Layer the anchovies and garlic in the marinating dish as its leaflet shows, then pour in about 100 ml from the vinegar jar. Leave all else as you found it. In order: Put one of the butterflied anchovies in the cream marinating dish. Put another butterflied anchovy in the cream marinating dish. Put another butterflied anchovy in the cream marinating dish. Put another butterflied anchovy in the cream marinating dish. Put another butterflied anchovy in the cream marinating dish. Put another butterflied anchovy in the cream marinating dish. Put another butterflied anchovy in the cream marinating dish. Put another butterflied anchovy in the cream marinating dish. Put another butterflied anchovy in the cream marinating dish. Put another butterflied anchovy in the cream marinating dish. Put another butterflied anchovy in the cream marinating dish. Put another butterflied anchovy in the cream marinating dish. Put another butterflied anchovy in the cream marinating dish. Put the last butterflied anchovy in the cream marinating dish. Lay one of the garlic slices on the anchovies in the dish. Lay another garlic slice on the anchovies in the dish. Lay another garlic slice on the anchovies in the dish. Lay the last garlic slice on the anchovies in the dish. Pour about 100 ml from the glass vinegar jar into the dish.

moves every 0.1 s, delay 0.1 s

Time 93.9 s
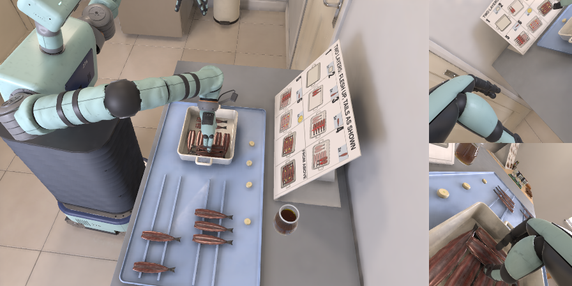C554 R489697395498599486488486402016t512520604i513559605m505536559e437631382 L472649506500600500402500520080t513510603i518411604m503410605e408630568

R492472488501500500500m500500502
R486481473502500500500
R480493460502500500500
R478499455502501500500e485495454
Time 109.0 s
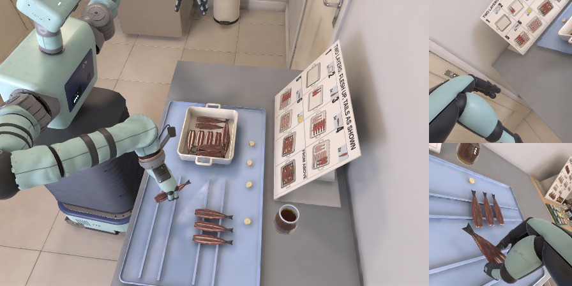C554 R464687351494600507556509418012t513522604i513555605m505536559e394621325 L471649506500600500402500520080t513510603i518411604m503410605e408630568

R513500553503477502500
R512500553503477503500
R512499552503477503500
R512499553503477502500
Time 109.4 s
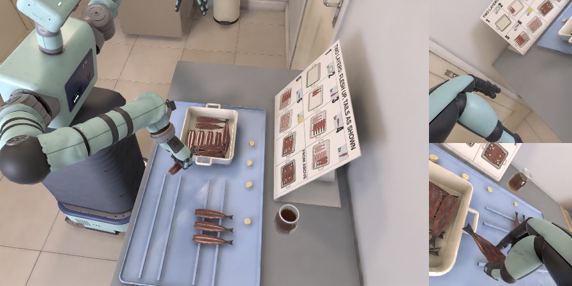C554 R469687374487599507580514442012t513522604i513555605m505536559e405620332 L472649506500600500402500520080t513510603i518411604m503410605e408630568

R512499553503478502500
R512500553502478503500
R512501550502480502500
R510502545503484501500
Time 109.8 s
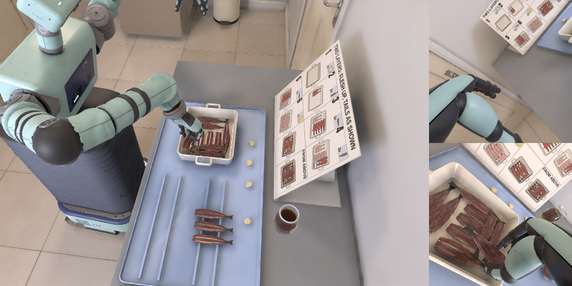C554 R474687397481598503594520472012t513522604i513555605m505536559e417620343 L472649506500600500402500520080t513510603i518411604m503410605e408630568

R507504533502490501500
R504504521
R501502509
R499500502
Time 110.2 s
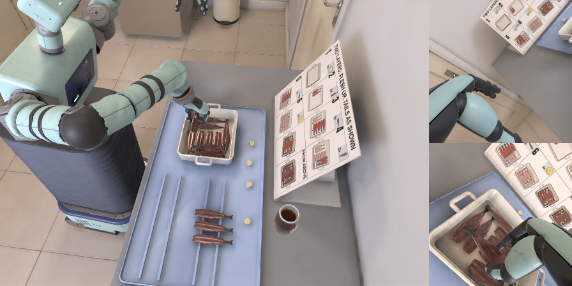C554 R478689413478598502597522488012t513522604i513555605m505536559e425622353 L472649506500600500402500520080t513510603i518411604m503410605e408630568

hold
R499499499
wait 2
R499499499
R499499498
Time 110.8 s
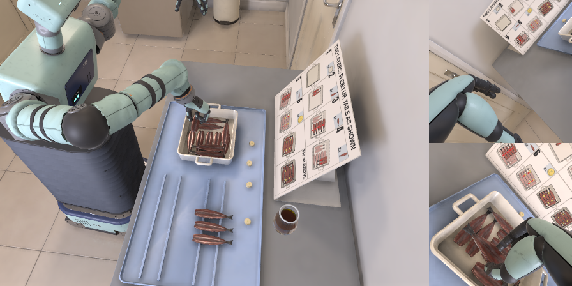C554 R478689413478598502597522488012t513522604i513555605m505536559e425623353 L472649506500600500402500520080t513510603i518411604m503410605e408630569

hold
hold
hold
R498501499
R497504499
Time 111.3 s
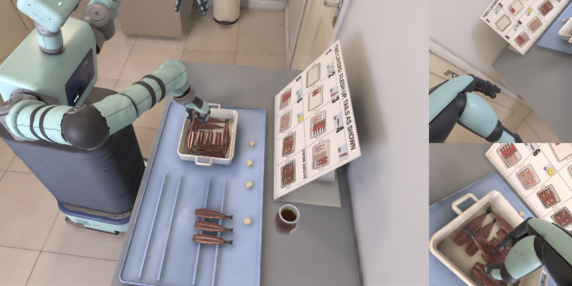C554 R478689413478598502597522488012t513522604i513555605m505536559e425623353 L472649506500600500402500520080t513510603i518411604m503410605e408630569

R496508499
R495512500
R495514500e503505501
R496513500
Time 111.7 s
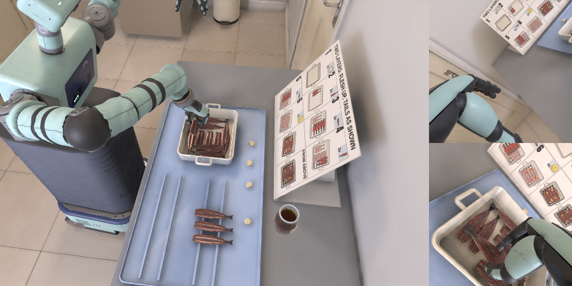C554 R477694413478598502597522488012t513522604i513555605m505536559e426625353 L472649506500600500402500520080t513510603i518411604m503410605e408630568

R496509499t499504500m500500499
R497505499
R498502499
hold
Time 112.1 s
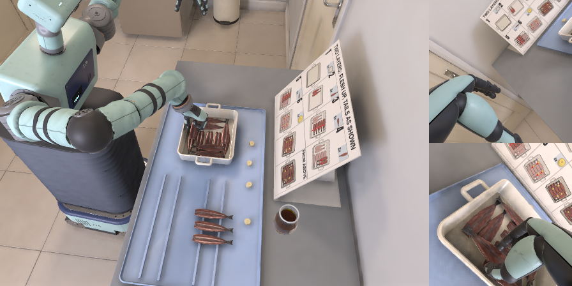C554 R476698413478598502597522488012t512522604i513555605m505536558e427626353 L472649506500600500402500520080t513510603i518411604m503410605e408630568

hold
hold
Rt500502500i500498500
Rt500499500i500499500
Ri500501500
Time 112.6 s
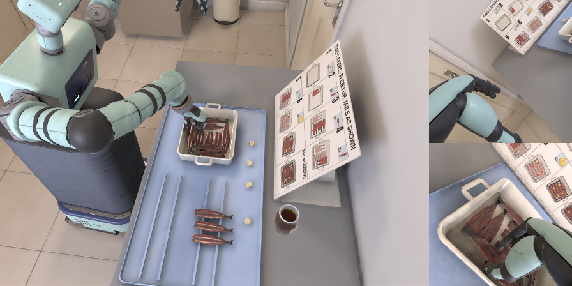C554 R476698413478598502597522488012t512521605i512555605m505536558e427626353 L472649506500600500402500520080t513510603i518411604m503410605e408630568

Rt500498500i500502500
Rt500498500i500503500
Rt500498500i500503500
Ri500503500
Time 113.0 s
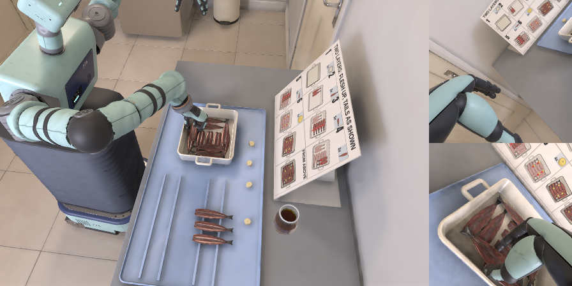C554 R476698413478598502597522488015t511519605i513557605m505536558e427626353 L472649506500600500402500520080t513510603i518411604m503410605e408630568

Rt500498500
Ri500502500
hold
R499495500
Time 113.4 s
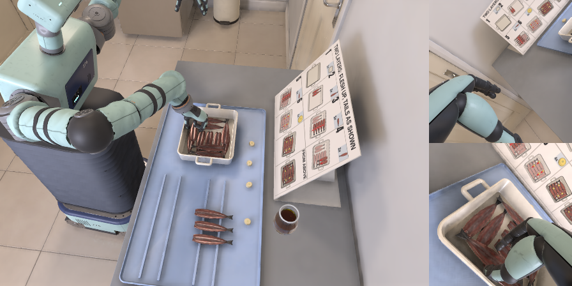C554 R476698413478598502597522488016t511519605i513559605m505536558e427626353 L472649506500600500402500520080t513510603i518411604m503410605e408630568

R500489500t501498500
R503481495500502499500m500500501
R505473488500505499500t501500500m500500502
R506476475499512499500m500500503
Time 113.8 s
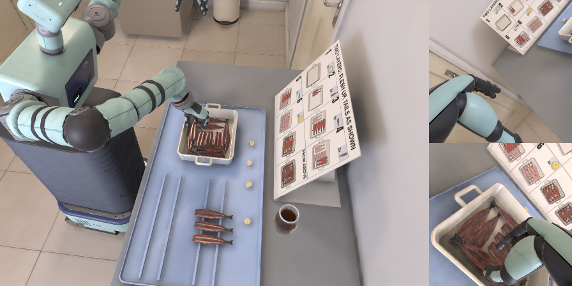C554 R477693412479598503597521486019t512517605i513560605m505536559e426624353 L472649506500600500402500520080t513510603i518411604m503410605e408630568

R505488460499520498500t500501500m500500503
R504497452498525497500
R504500449498526496500
R505500449498527496500
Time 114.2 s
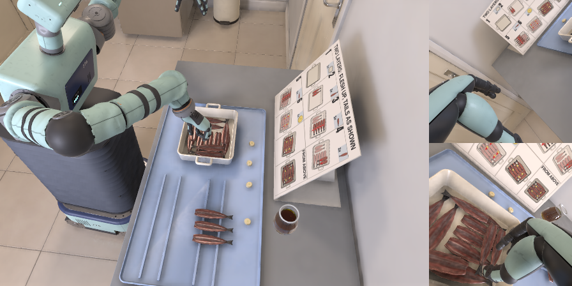C554 R480688395484598507588517456018t512518605i513560605m505536562e420621347 L472649506500600500402500520080t513510603i518411604m503410605e408630568

R504499449497527497500
R504499449497527497500
R504500449497527497500
R504500450496526498500
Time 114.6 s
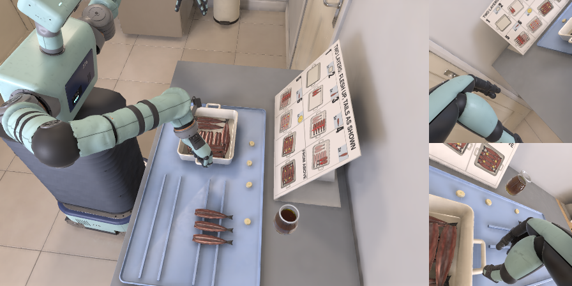C554 R484689370493599509560512421018t512518605i513560605m505536562e415621340 L472649506500600500402500520080t513510603i518411604m503410605e408630569

R504499450496526499500
R504500450495527499500
R504500450495527499500
R504500450495526499500
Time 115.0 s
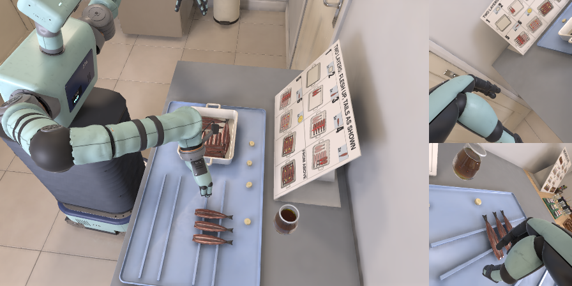C554 R486689350497600506529507404018t512518605i513560605m505536562e414622339 L472649506500600500402500520080t513510603i518411604m503410605e408630568

R504500450495527498500
R504502453496523498500
R504507458497517499500
R503509466498511500500
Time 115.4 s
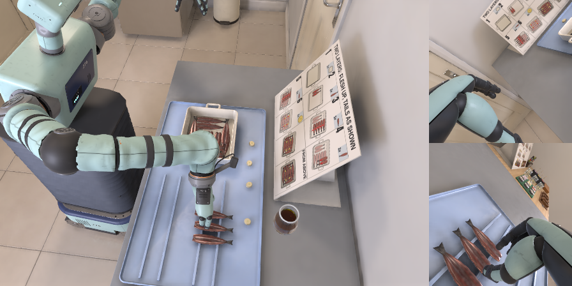C554 R489691327500600501490501401018t512518605i513560605m505536562e419627340 L472649506500600500402500520080t513510603i518411604m503410605e408630569

R501508478
R500505488498501499500
R499501495
hold
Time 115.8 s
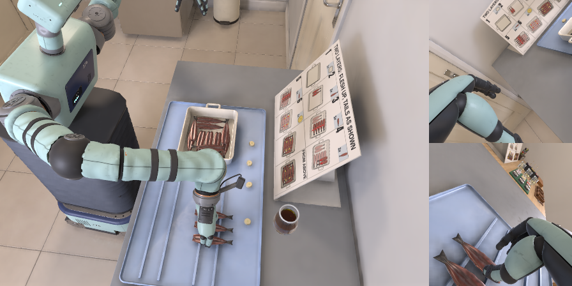C554 R490694320500600500486500401018t512518605i513560605m505536562e420630340 L472649506500600500402500520080t513510603i518411604m503410605e408630569

hold
hold
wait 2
R498499501
hold
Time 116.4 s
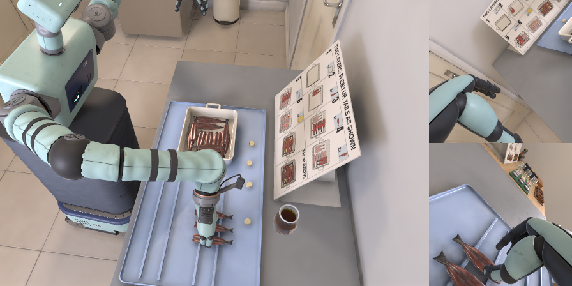C554 R490694320500600499486499401018t512518605i513560605m505536562e420630340 L472649506500600500402500520080t513510603i518411604m503410605e408630569

hold
hold
R499502500
R499506500
R499510500
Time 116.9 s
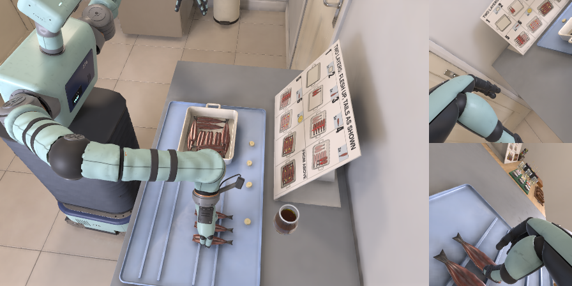C554 R490694321500600499486499401018t512518605i513560605m505536562e420630340 L472649506500600500402500520080t513510603i518411604m503410605e408630569

R499513501
R498512501
R498508500
hold
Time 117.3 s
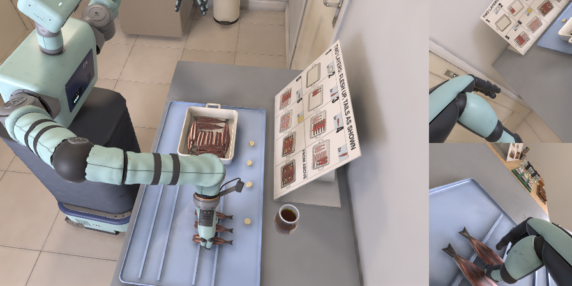C554 R490700321500600499486500401016t512519604i513560605m505536562e421633339 L471649506500600500402500520080t513510603i518411604m503410605e408630569

hold
hold
hold
hold
R499499500t501503500i500498500
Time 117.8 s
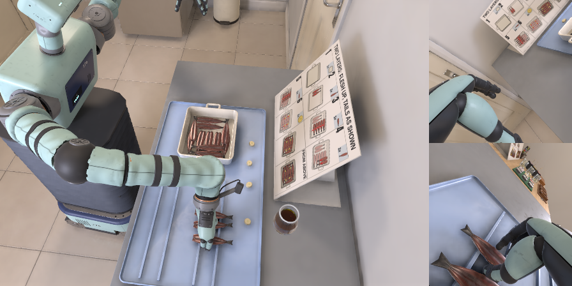C554 R490701321500600499486499401017t512518605i513560605m505536562e421634339 L471649506500600500402500520080t513510603i518411604m503410605e408630569

Rt501505500i500496500
Ri500496500
Rt500503499
R498497500t500503499i500497499m500500498
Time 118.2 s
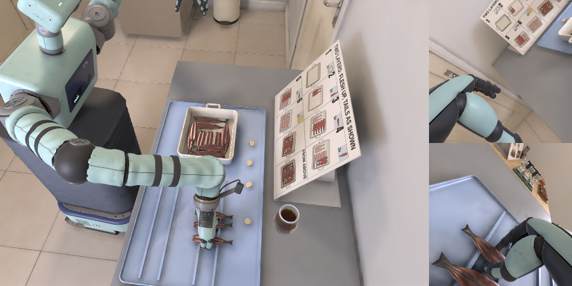C554 R490701321500600499486499401012t513522605i513557605m505536562e421634339 L472649506500600500402500520080t513510603i518411604m503410605e408630569

R498492500t500504499
R499485500m500500498
R499473502500499500500m500500498
R499466508500496500500
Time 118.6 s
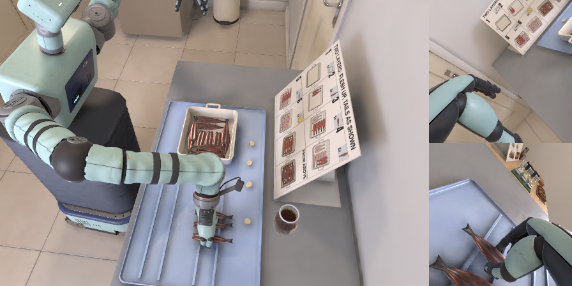C554 R490697321500600499486500401011t513523604i513557605m506536560e420632339 L472649506500600500402500520080t513510603i518411604m503410605e408630569

R500472524499487500500t500503500
R501484540498479500500
R501493547498475500500
R501498549498474500500
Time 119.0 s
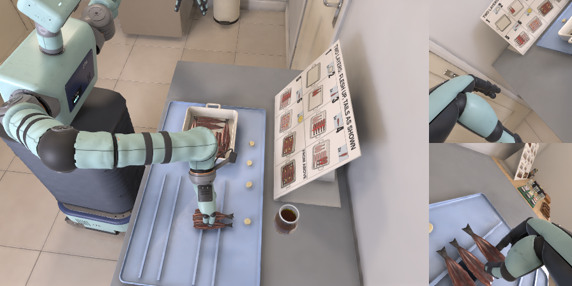C554 R490687334501600497509497400011t513523605i513557605m506536559e417624340 L471649506500600500402500520080t513510603i518411604m503410605e408630569

R501499550498473500500
R502499550499473499500
R502499550499473499500
R501499550498473499500
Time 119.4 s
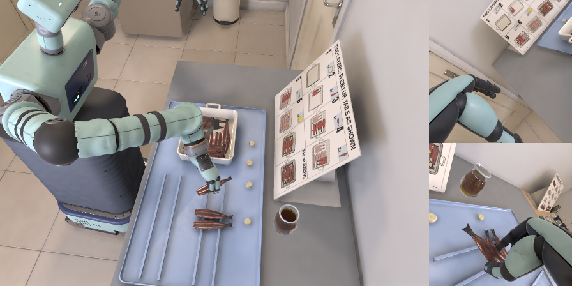C554 R491687356504600495549493413011t513523605i513557605m506536558e416620342 L472649506500600500402500520080t513510603i518411604m503410605e408630568

R501499550499473499500
R502499549500473499500
R501499549499473498500
R501499550499473498500
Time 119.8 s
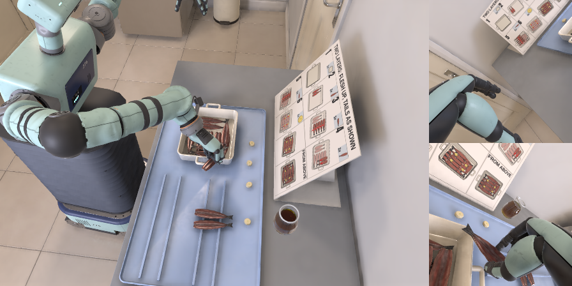C554 R492687378508600494579490440011t513523605i513557605m506536558e418619345 L472649506500600500402500520080t513510603i518411604m503410605e408630568

R502499549500473498500
R502499548500474498500
R501501545500477498500
R501503539500483499500
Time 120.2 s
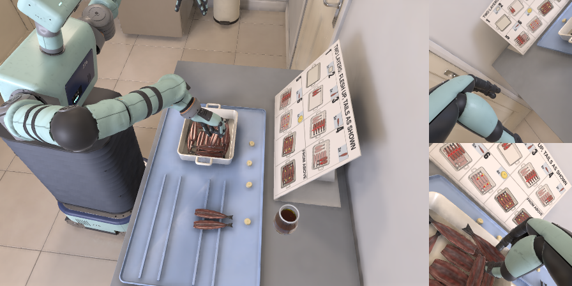C554 R493687402513599496597487479011t513523605i513557605m506536558e423620351 L472649506500600500402500520080t513510603i518411604m503410605e408630568

R501503529501490499500
R500503518
R499502508
hold
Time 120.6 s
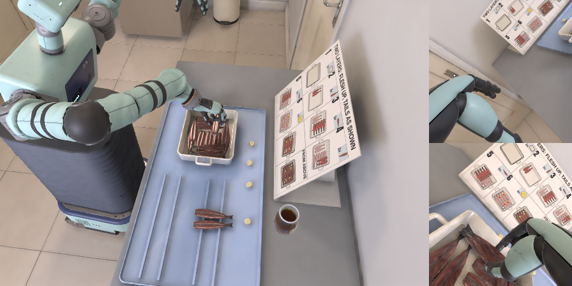C554 R494689411514599498598486488011t513523605i513557605m506536558e426622355 L472649506500600500402500520080t513510603i518411604m503410605e408630568

hold
hold
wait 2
R499498498
hold
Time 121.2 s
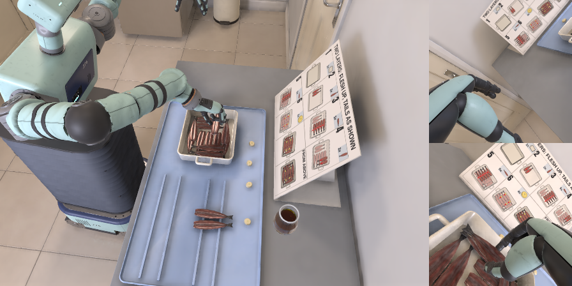C554 R494689411514599498598486488011t513523605i513557605m506536558e426622356 L472649506500600500402500520080t513510603i518411604m503410605e408630568

hold
hold
R499501499
R500504499
R500509499
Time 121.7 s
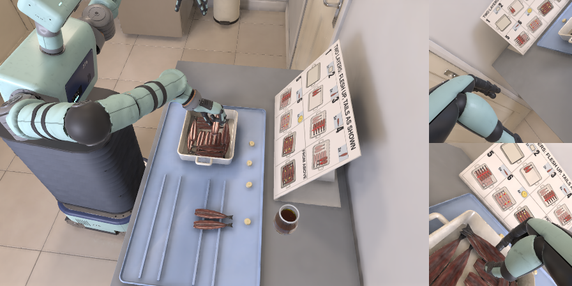C554 R494690411514599498598486488011t513523605i513557605m506536558e426622355 L472649506500600500402500520080t513510603i518411604m503410605e408630568

R500512499
R501513499
R501513499
R500510499
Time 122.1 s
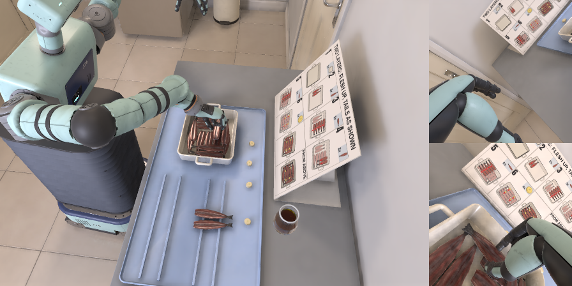C554 R495697411514599498598486488011t513523605i513557605m506536558e429626356 L472649506500600500402500520080t513510603i518411604m503410605e408630568

R500506499
hold
hold
hold
Rt500502500i501499500
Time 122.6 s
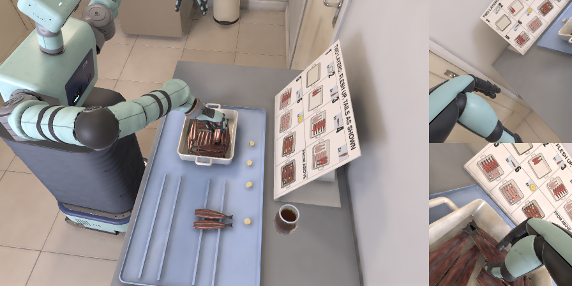C554 R495698411514599498598486488011t513523605i513557605m506536558e429627356 L472649506500600500402500520080t513510603i518411604m503410605e408630568

Rt500501500i500499500
Rt500499500i500501500
Rt500498500i500502500
Rt500497500i500502500
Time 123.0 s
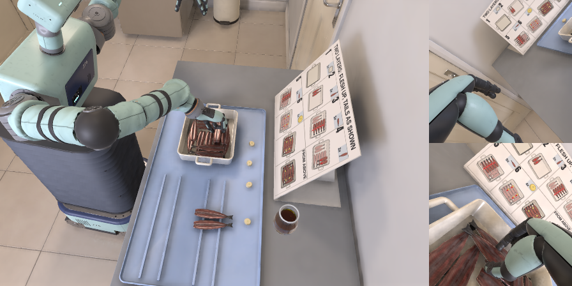C554 R495698411514599498598486488013t513522605i513558605m506536558e429627356 L472649506500600500402500520080t513510603i518411604m503410605e408630568

hold
Ri499500500
Rt500498500i500499500
R498496500
R497489500i500499500
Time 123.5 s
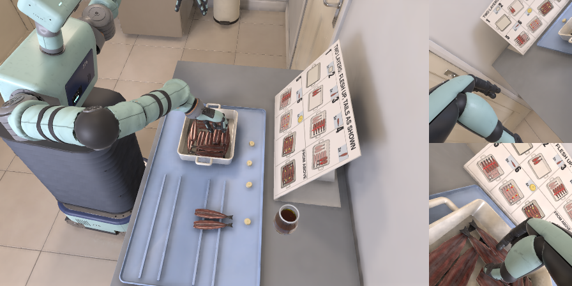C554 R495698411514599498598486488015t513520605i512559605m506536558e429627356 L472649506500600500402500520080t513510603i518411604m503410605e408630568

R496481496500501500500t500498500m500500501
R495473491500505500500t500499500i500501500m500500502
R494475481501512501500
R495487467501521502500m500500502
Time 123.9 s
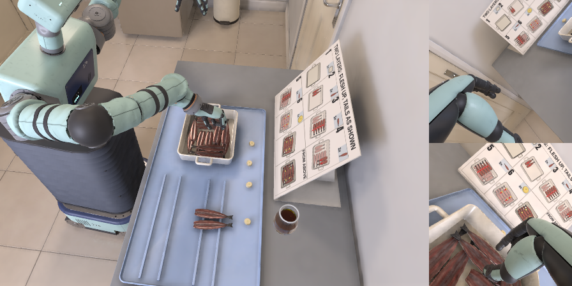C554 R494691409514599498598486484017t512518605i512559605m506536559e426623355 L472649506500600500402500520080t513510603i518411604m503410605e408630568

R497497459501526502500m500500502
R498499456501527502500
R498500456501527502500
R497500456501527502500
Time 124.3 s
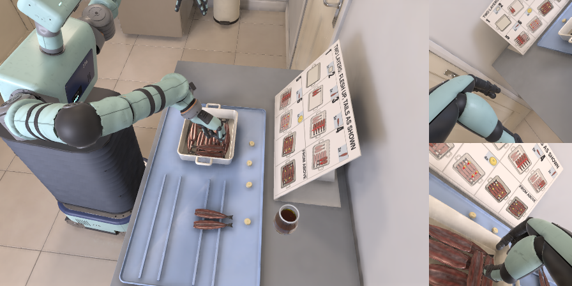C554 R493688393510599496587489451017t512518605i513560605m506536562e423620352 L472649506500600500402500520080t513510603i518411604m503410605e408630568

R497499456501528502500
R497499456501528502500
R497500455501527502500
R497500455501527501500
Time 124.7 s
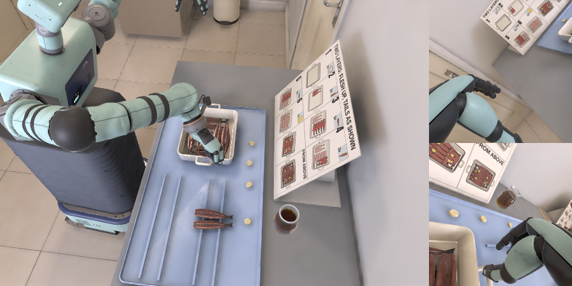C554 R492689374505600495559494420017t512518605i513560605m506536562e421620349 L472649506500600500402500520080t513510603i518411604m503410605e408630569

R497500456501528500500
R497499456502527500500
R496500456502527501500
R496500456502527501500
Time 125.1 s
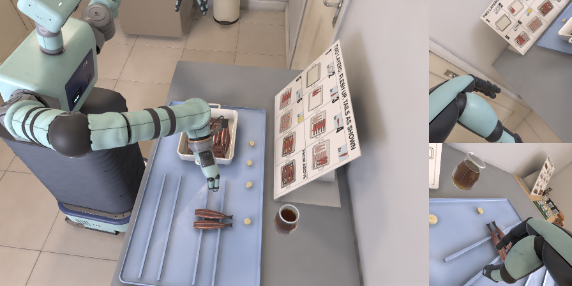C554 R491689354502600497522497403017t512518605i513560605m506536562e421622347 L472649506500600500402500520080t513510603i518411604m503410605e408630569

R497502457501524500500
R497506460500518500500
R497509468500511500500
R498508479
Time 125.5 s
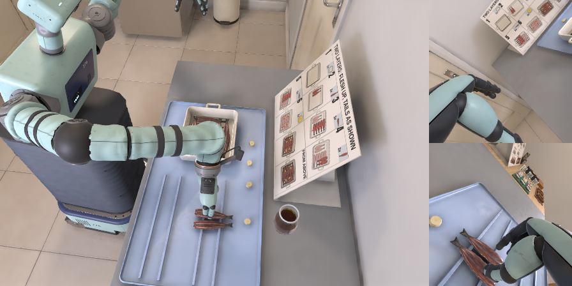C554 R491692334500600500485500401017t512518605i513560605m506536562e422627345 L472649506500600500402500520080t513510603i518411604m503410605e408630569

R498505488
hold
hold
hold
